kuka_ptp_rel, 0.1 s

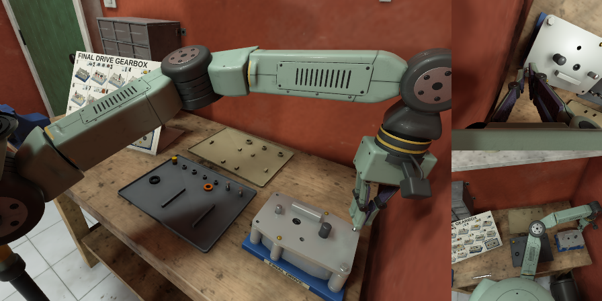R joints -15 111 90 72 70 96 70, 776 -235 116, 0 0 -100, -78 62 0, 6. Torso joints 615. Base. Camera 410 -372 432, 40 74 -54, 89 -46 4

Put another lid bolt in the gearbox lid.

PTP_REL {A1 -0.05, A2 -0.13, A3 0.07, A4 0.16, A5 0.09, A6 -0.16, A7 -0.07}
GRIP(0.4)
